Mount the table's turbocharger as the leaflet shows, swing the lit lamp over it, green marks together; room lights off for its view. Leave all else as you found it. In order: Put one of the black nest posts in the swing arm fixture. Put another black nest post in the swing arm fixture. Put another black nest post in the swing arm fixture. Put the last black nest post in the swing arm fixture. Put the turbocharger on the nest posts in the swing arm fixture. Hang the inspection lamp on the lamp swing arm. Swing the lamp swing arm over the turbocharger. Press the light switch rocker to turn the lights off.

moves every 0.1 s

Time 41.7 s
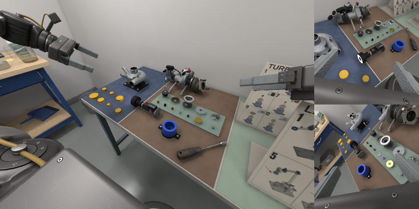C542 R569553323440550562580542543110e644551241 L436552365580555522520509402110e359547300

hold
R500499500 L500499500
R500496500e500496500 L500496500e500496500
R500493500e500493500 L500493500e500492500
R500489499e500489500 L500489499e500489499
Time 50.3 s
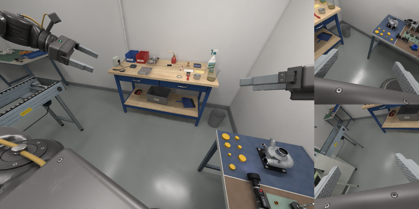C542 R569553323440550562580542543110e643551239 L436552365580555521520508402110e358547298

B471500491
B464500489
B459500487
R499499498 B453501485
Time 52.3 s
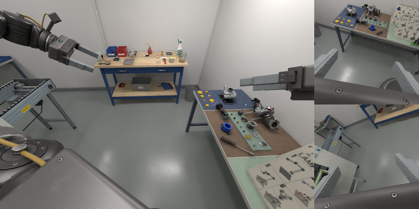C542 R569553323440550562580542544110e644551241 L437552365581555522520509402110e359547301

L500501502 B455501485
B461501487
B467501490
B474501493
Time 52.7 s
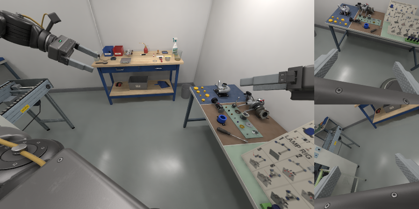C542 R569553323440550562580542544110e645551241 L437552365581555522520509402110e359547300

B481500495
R501501503 B488500497
B495500497
R501501503 B501500494
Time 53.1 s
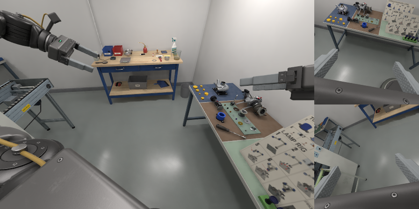C542 R569553324440550562580542543110e644551241 L437552365581555522520509402110e359547300

B507500486
B511500476
L504500502 B516500467
R504501500 B521500459
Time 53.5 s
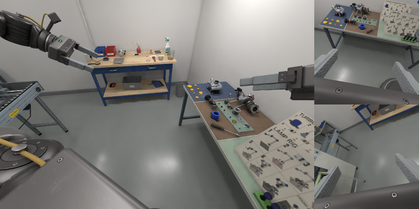C542 R569553323440550562580542543110e645551241 L437552365581555522520509402110e359547300

B524499451
B528499443
R502500500 B532498437
L502500500 B535498431
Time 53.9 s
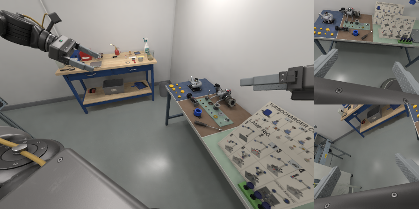C542 R569553323440550562580542543110e645551241 L437552365581555522520509402110e359547300

B536498427
L503499500 B539497423
B540497420
R502500499 B541497419
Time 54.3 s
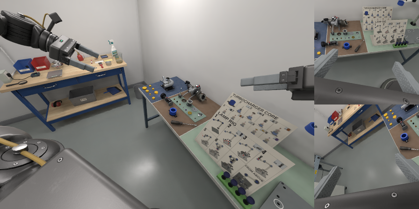C542 R569553323440550562580542543110e645551240 L437552365581555522520509402110e359548300

B542497419
B542496417
B540497420
B539497426
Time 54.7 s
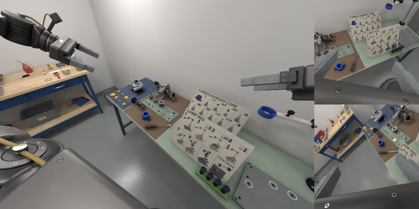C542 R569553323440550562580542543110e644551239 L437552365581555521520508402110e359548300

B538497428
B535497432
L500499498 B531497440
B528498447
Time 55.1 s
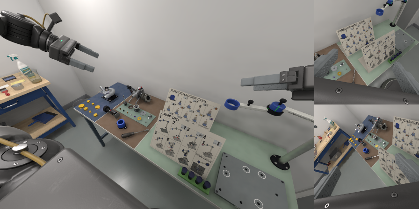C542 R569553323440550562580542543110e644551240 L437552365580555521520509402110e359547300

L498499497 B525498454
R498499498 B521498461
R498499499 B516499470
L498499498 B511499480
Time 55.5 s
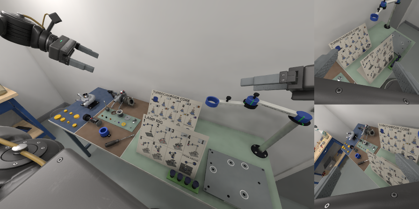C542 R569553323440550562580542543110e643551240 L437552365580555522520509402110e358547300

R497499498 B507499487
R496499498 L496499497
hold
hold
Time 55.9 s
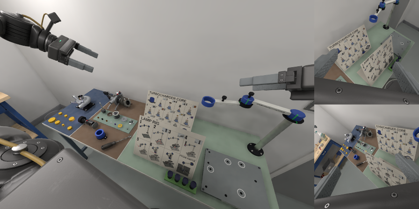C542 R569553323440550562580542543110e644551241 L436552365580555522520509402110e358547299

hold
hold
B500500500
R501504501
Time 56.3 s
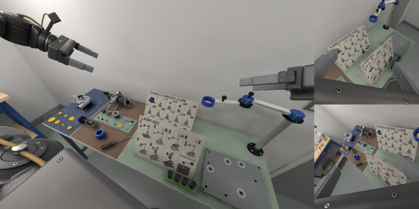C542 R569553323440550562580542543110e644551241 L436552365580555522520509402110e358547299

R499517504499501498500
R498540509498501495500e500513504
R497566512497502491500e499521507
R497588510496502488500e496529509
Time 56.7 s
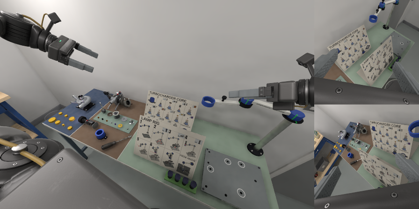C542 R568569327445556562583537541110e644556243 L436552365581555522520509402110e359547300

R494607501495500486500e494537510
R491618488495499484500e493543507
R488621472494497483500e491544505
R485618457494494482500e491545502
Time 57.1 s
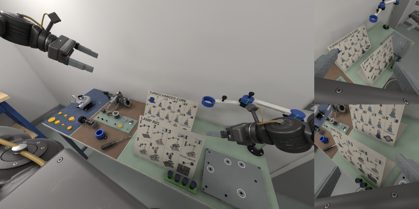C542 R564619322459572555589520540110e640574245 L436552365580555522520509402110e358547299

R483608445494492483500e489544500
R484593439494492485500e489541497
R486574440494492488500e489535495
R488555446495492490500e491528496
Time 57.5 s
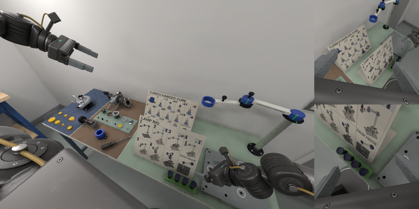C542 R557659298470585544587504550110e636592244 L436552365581555522520509402110e359547300

R491537458496493493500e493520496
R495521474497496496500e495511498
R498508490
hold
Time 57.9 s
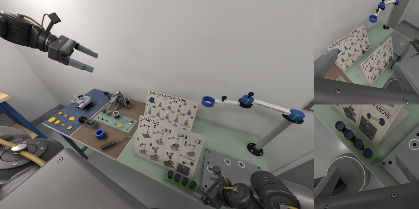C542 R555670286474588539583500555110e634598243 L436552365581555522520509402110e359547300

hold
hold
R499509502500500500460
R497519504500500500460
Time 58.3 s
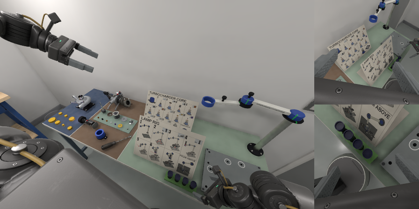C542 R555671286474588539583500555110e634599243 L436552365581555522520509402110e359547299

R495529506500500500460
R493535509
R493537510501500500460
R493534510
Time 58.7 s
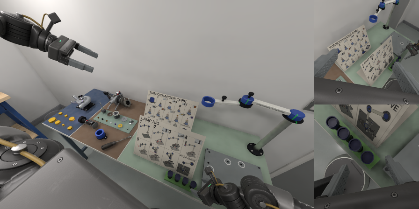C542 R552686290474588539583500555070e629610240 L436552365580555522520509402110e359547299

R493529509
R493524509
R495518508e491508505
R496513506
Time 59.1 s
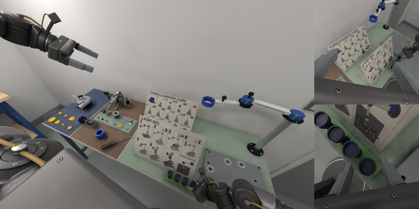C542 R549696293474588539583500555055e624616240 L436552365580555522520509402110e359547300

R498507503
hold
hold
R500500499500500500463
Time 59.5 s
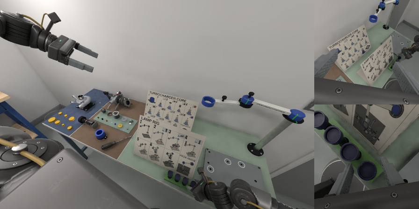C542 R549698294474588539583500555055e623617241 L436552365581555522520509402110e359547299

hold
hold
hold
hold
hold
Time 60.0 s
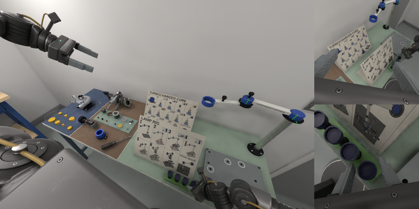C542 R549698294474588539583500555041e623617241 L436552365581555522520509402110e359547300

hold
hold
hold
hold
R501490500
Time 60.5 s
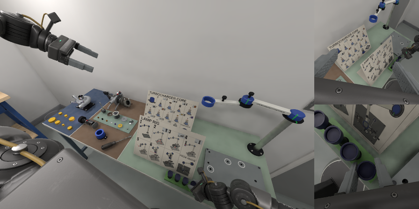C542 R548698294474588539583500555032e623617241 L436552365581555522520509402110e359547300

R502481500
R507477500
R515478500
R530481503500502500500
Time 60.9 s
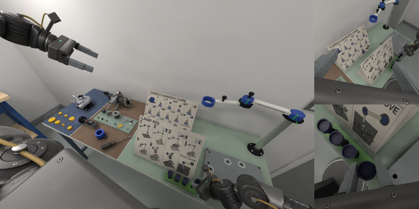C542 R553688294474588540584500555032e627611241 L436552365581555522520509402110e359547299

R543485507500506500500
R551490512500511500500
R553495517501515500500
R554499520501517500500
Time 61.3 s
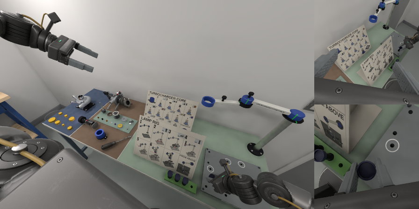C542 R575685300482588544592500539032e636604234 L436552365581555522520509402110e358547300

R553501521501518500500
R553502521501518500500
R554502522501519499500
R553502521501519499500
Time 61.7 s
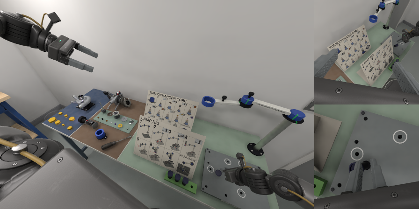C542 R598686310494587548599499513018e639601230 L436552365581555522520509402110e359547300

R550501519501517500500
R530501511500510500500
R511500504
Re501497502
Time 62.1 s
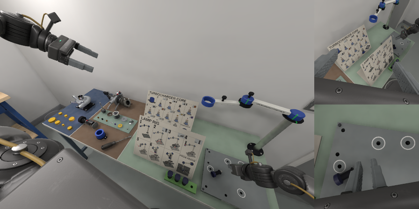C542 R609686314500587549600499500018e639600230 L436552365580555522520509402110e358547299

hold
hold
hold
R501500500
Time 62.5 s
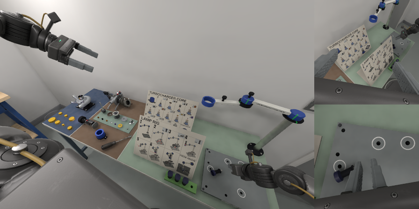C542 R609686314501587549600499500018e640599230 L436552365581555522520509402110e359547300

hold
hold
R496501499498495497536
R493502498496489495500
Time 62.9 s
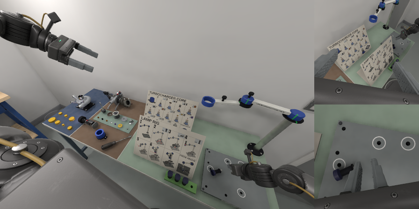C542 R608686314500588547600497506028e639599231 L436552365581555522520509402110e359547300

R491502498495486493500
R490502498494485492500
R490502498494485492500
R491502498494485493500
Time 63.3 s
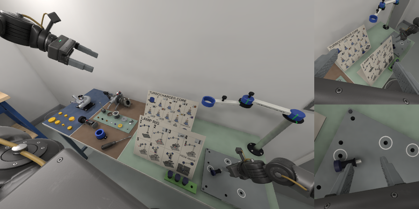C542 R605687313501591541596488525054e638597238 L436552365580555522520509402110e359547300

R491503497494484493500
R491502498494484492500
R492502498494485492500
R491502498494485492500
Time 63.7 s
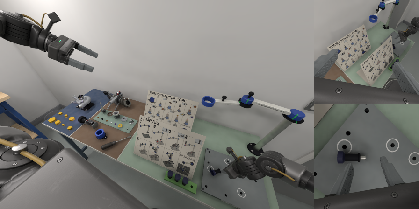C542 R600688312503595532584480551054e634595245 L436552365580555522520509402110e359547300

R491502498494485492500
R491502497493485492500
R491502497493485492500
R491502498494484492500
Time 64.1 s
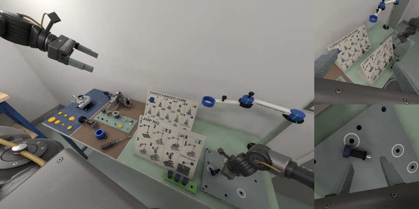C542 R596689311508597524567477571054e630593254 L436552365580555522520509402110e359547300

R492502498494485492500
R492502498494485492500
R492502498494484493500
R492502498494485493500
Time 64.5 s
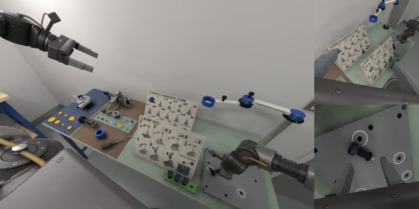C542 R593690310514597518546477586054e624592261 L436552365580555522520509402110e359547300

R492502498494485492500
R491501498494485492500
R492501498494485492500
R492502498494485492500
